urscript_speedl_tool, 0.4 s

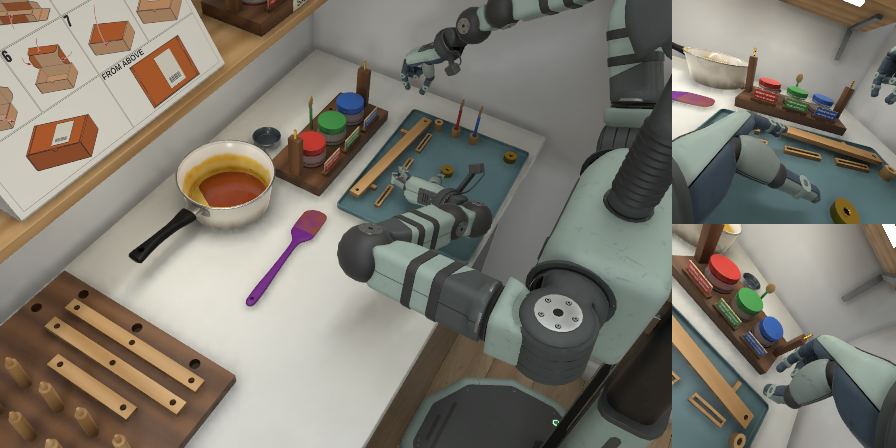R 202 827 1119, 1 100 0, -88 1 48, 11, tips 12 23 105, 13 56 106, 5 37 62, -9 33 55. L 209 921 944, 10 40 91, 99 1 -12, 79, tips 12 7 104, 19 -82 106, 6 -86 105, -8 -34 55. Base. Camera 971, 3 76 65, 100 -3 0

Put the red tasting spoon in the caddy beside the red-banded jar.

speedl(in_tool([-0.109, -0.175, 0.006, 0.00, 0.01, 0.12]), a=5) # right
rq_move(219) # right
set_thumb([0.000, 0.000, 0.000]) # right
set_index([0.000, 0.000, 0.000]) # right
set_middle([0.000, 0.000, 0.000]) # right
set_ring([0.000, 0.000, 0.000]) # right
speedl(in_tool([0.000, 0.001, 0.000, 0.00, 0.00, 0.00]), a=5) # left
rq_move(4) # left
set_thumb([0.000, 0.000, 0.000]) # left
set_index([0.000, 0.000, 0.000]) # left
set_middle([0.000, 0.000, 0.000]) # left
set_ring([0.000, 0.000, 0.000]) # left
set_base([0.000, 0.000, 0.000])
